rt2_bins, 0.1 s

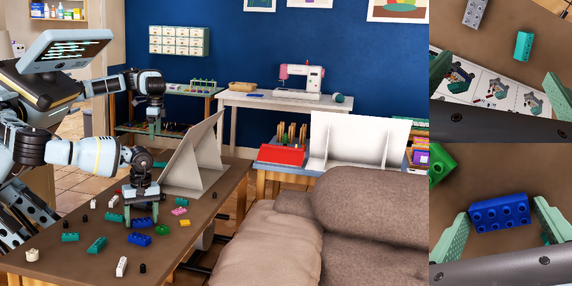R 605 -361 18, 1 1 -100, -89 -46 -1, 77. L 529 151 167, 0 0 -100, 0 100 0, 110. Base. Camera 946 -1623 655, -9 96 -28, 99 10 4

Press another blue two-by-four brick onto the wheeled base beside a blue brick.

0 128 128 128 128 128 128 168 128 128 128 128 128 128 0 128 128 128
